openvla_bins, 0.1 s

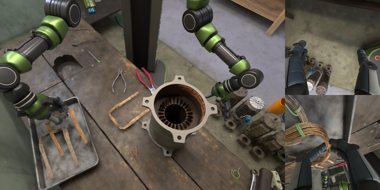R -313 60 637, 24 19 95, -38 -88 27, 3, tips 0 -21 145, 12 -1 143, -12 -1 143. L 354 74 814, -12 78 62, -77 -47 43, 126, tips 0 75 145, 12 -74 147, -12 -74 147. Camera 1403, 1 -50 -87

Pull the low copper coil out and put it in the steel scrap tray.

128 130 132 128 128 128 0 128 128 128 128 128 128 128 128 128 128 128 128 128 128 128 255 128 128 128 128 128 128 128 128 128
